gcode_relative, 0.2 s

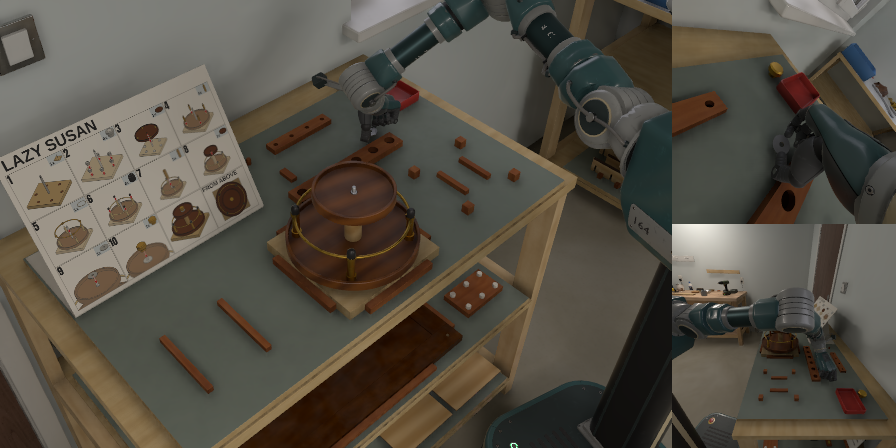R 227 -654 22, 0 0 -100, -79 -61 0, 14, tips 17 26 107, 17 66 108, 6 44 66, -10 40 59, -21 40 54. Base. Camera 920 501 1066, -33 -63 -70, -89 46 0

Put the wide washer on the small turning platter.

G91 G1 X0.3 Y0.4 Z11.3 A0.0 B0.0 C0.3 S11.1
M100 (middle) -0.1 1.0 -0.3
M100 (ring) 0.1 1.5 -0.8
